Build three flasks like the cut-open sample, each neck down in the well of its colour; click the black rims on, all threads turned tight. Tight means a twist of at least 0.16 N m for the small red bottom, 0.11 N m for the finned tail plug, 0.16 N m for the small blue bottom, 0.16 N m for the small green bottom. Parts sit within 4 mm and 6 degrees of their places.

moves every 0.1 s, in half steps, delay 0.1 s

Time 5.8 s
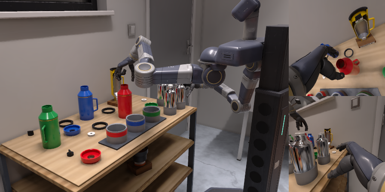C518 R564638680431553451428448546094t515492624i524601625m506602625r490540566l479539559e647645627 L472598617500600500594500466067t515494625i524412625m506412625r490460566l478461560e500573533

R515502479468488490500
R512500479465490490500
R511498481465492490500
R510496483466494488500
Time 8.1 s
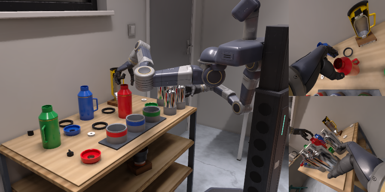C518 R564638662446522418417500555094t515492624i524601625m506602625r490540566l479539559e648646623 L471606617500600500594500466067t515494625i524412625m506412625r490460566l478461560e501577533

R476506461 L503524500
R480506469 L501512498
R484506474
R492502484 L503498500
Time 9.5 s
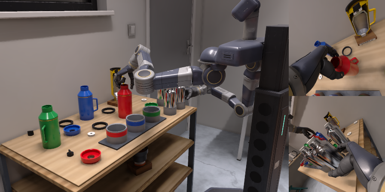C518 R558640653446521419417500555082t515498624i523595626m506595625r490540566l479539559e649648617 L471610617500600500594500466058t515491625i524418625m506417626r490460566l478461560e501581532

Rt500505500i500496500m500495500 Lt500497500i500505500m500505500
Rt500505500i500496500m500495500 Lt500496500i500505500m500505500
Rt500505500i500501500m501500500 Li500505500m500506500
Rt500504500m500501500 Lt500496500i500505500m500506500
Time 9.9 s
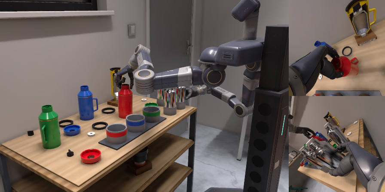C518 R558640653446522419417500555070t515505624i523591625m506590625r490540566l479539559e649648617 L471610617500600500594500466047t515487625i524425625m506424626r490460566l478461560e501581532

Rt500504500m500501500 Lt500495500i500505500m500501500
Rt500504500 Lt500500499i500505500
Rt499500500 Lt500499499i500501500m500502499
Rt501518498i500491500m500490499r500500499l500500499 Lt501481497i499508498m500512497r500500499l501500499
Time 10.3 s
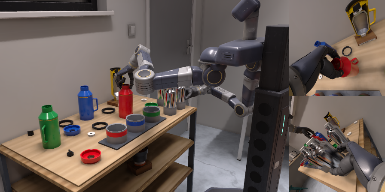C518 R558640653446521418417500555069t515508624i523593626m506592625r490540566l479539559e649648617 L471610617500600500594500466044t515486624i524429626m506425626r490460566l478461560e501581532

Rt502537493i499481500m500480497r500500497l500500497 Lt503461489i498517495m500519493r500500497l501500497
Rt504550484i498473498m500473494 Lt505449480i497524492m499525490
Rr500500497l501500497 Lt505451480i497523492m499525489r500500497l501500497
Rt505550483i498471497m499471494r500500497l501501498 Lt504454482i497523492r500500497l501500497
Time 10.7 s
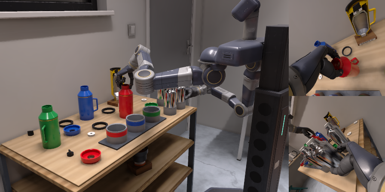C518 R558640653446521419417500555064t515512624i523590626m507590625r490540563l479539557e649648617 L471610617500600500594500466038t516482624i524431625m506427626r490460563l479461557e501581532

Rl501501498 Lt503462487i497519494m500522492
Rr500500497l500500498 Lt502466489i498515495r500500497l500500498
R501478498 L501490498501500498500m499521492r500499497l500500498
R501442498r500501497l500500498 L501474498503498495500l500500498e499486502
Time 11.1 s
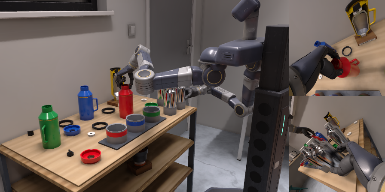C518 R558639653446521419417500555063t515511625i523590626m506589625r490540560l479540554e649648617 L471610617500600500594500466036t516481624i524433625m506427625r490460560l479461554e501581532

R503418500503502500500 L501468498505494489500e498482506
R503414500508504496500 L501476498509492480500t501465489i497514496r500499498l500499499e499494504
R504422498515510493500t505550482i499472497r500501498l500501498 L500484497512490472500t502461486i497516495m501523491l500499499
R506432499523514489500 L498486496513490468500t503457483i497519493m501526489
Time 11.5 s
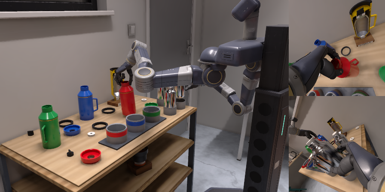C518 R558622653445526421418500557063t515511625i523590626m506589625r490541558l479540552e647647621 L471605617512599506595491470036t516481624i524434625m505427625r490459557l479460552e501579532

R506440499526516487500 L501488498514490466500t504453480i497521492m500528488r499499499l500499499
R506446499528518485500t504550482r499502499l500501500 L504488498514488466500
R506452499528518485500 L506488499512488466500r499499499l500499499
R506458502529516486500 L507490500512490466500r500499499
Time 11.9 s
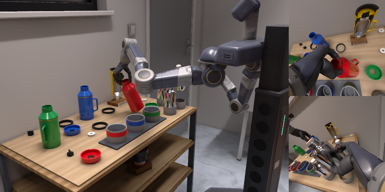C518 R558611653439548436426496567063t515511625i523590626m506589625r490542556l478542551e645645626 L472603617536591518592468476035t515481624i524434625m507428625r490458556l478459551e501581533

R506460502530514485500 L509492501512490466500
R506462502530514485500 L510494503512490466500e500506510
R506464502531514488500 L513496502510490465500e501506508
R508468503531514488500e481476541 L514498500510490465500e500510510
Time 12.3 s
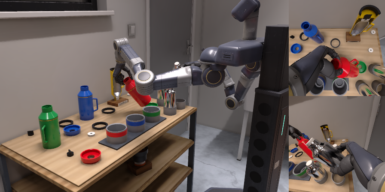C518 R559603655440567457434487574063t514511625i523590626m506589625r489543556l478542551e640641634 L474601618557577529582447479035t515480624i523434625m506427625r490457556l478458551e501582536

R508470503532512486500 L516500502510492465500
R508472506532512486500 L517504504508492464500
R510474507533512489500 L518506506507492463500
R510476507533512489500 L519506504507490463500
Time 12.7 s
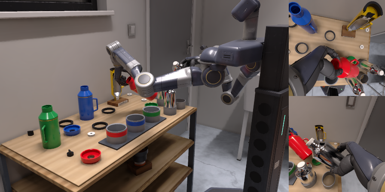C518 R560598657445581482439476576063t514511625i524590626m506589625r489543556l478542551e635636643 L478601620573557538566428480035t515480624i523434625m506427625r490457556l478458551e501586537

R510478510533512489500 L522506503507492463500
R510482510533512489500 L524510505505492465500
R512486511534510490500 L525512506504492463500
R514488512534510490500 L527514507504494463500
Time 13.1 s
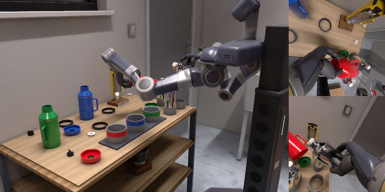C518 R562594660451587505443464574063t514511625i524590626m506589625r489543556l478542551e632631648 L482602621582536544548414481035t515480624i523434625m506427625r490457556l478458551e502591540

R512490514534512490500t506550482 L529516508504494463500
R512492514535512493500 L533516509502492462500
R512494514535510493500 L536520508501492461500e513536502
R514498515535510493500 L539522511501494464500
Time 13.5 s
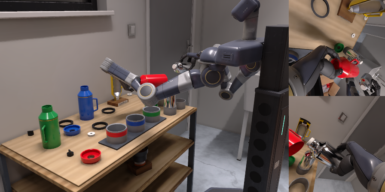C518 R565592664460585536446447566063t515511625i524590626m506589625r489543556l478542551e632630650 L489606623586507550519404481035t515480624i523434625m506427625r490457556l478458551e505599541

R514500515533510494500 L542526513501494464500
R514502515533510494500 L548532515499494463500
R513504516535510495500e540520489 L553536515497494466500
R513506516537510497500 L553536515496494470500
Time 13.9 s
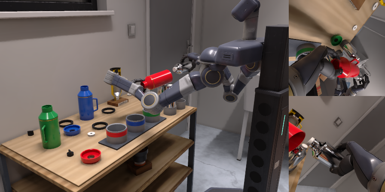C518 R568592668468576557447436556063t516511624i524590626m506589625r489543556l478542551e638633648 L497611626583486554495402482035t515480624i523434625m506427625r490457556l478458551e510610541

R513506516536512498500 L541526512499496480500
R511506515534512497500 L521512505501498491500
R507508510533510499500
R504508505529508501500
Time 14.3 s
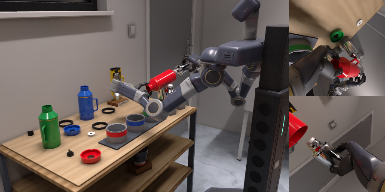C518 R570593673475558578449424541063t516511624i524590626m506589625r489543556l478542551e648638643 L505616629578474557481403483035t515480624i523434625m506427625r490457556l478458551e515618541

R502506501520506499500
R500502500
hold
hold
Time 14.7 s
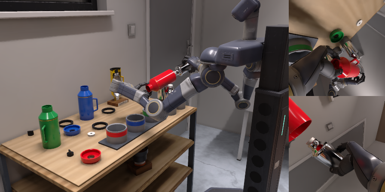C518 R570594674479546587450419531063t516511624i524590626m506589625r489543556l478542551e653641638 L505616629578474557481403483035t515480624i523434625m506427625r490457556l478458551e515618541

hold
hold
hold
R506498499
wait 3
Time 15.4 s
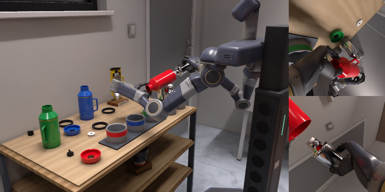C518 R570594674479546586450419531063t516511624i524590626m506589625r489543556l478542551e653642638 L505616629578474557481403483035t515480624i523434625m506427625r490457556l478458551e515618541

L499494509
L498490516498502499500
L501492513
L502496504501500498500
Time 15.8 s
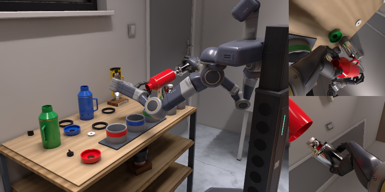C518 R570594674479546586450419531063t516511624i524590626m506589625r489543556l478542551e653642638 L504615631579475556480403484035t515480624i523434625m506427625r490457556l478458551e514617543

hold
hold
hold
R503492500e501490506 L503492500e497488498
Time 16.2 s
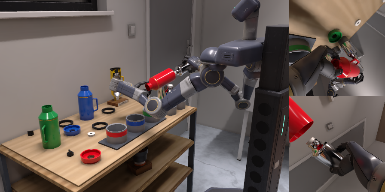C518 R570594674479546586450419531063t516511624i524590626m506589625r489543556l478542551e653642638 L504615631578474556480403483034t515480624i523434625m506427625r490457556l478458551e514616543

R503482500e501480506 L503482500e497478498
R504470498e500470503 L504470498e499470502
R502460497t503551482e499462502 L504460498e500462503
R501452498e494456505 L503452500e498456503
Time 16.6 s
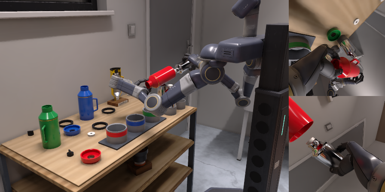C518 R570589674479546586450419531063t516511624i524590626m506589625r489543556l478542551e653638638 L504610631578474556480403483034t515480624i523434625m506427625r490457556l478458551e514612542

R503448500e490454510 L503446500t504454480i498520493m499528487e497454505
R503452500e494456508 L503452500e498458503
R503458500e499460502 L503458500e500460503
R503460500e500460500 L503460500e500460503
